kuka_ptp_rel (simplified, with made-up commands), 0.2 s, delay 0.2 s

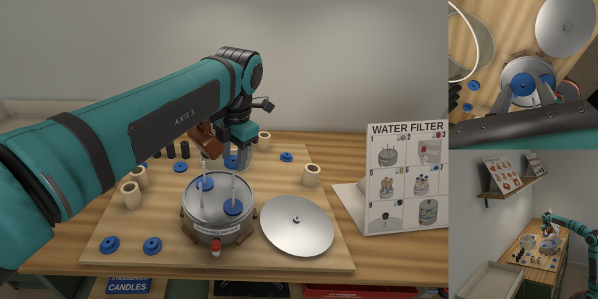R joints 46 4 87 0 89 -161, 503 -456 191, 0 0 -100, -91 -42 0, 47. Camera 65 -326 573, 77 -19 -61, -23 -97 1

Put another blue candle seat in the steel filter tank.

PTP_REL {A1 0.07, A2 0.08, A3 2.79, A4 -0.03, A5 -2.85, A6 -0.06}
GRIP(41.0)
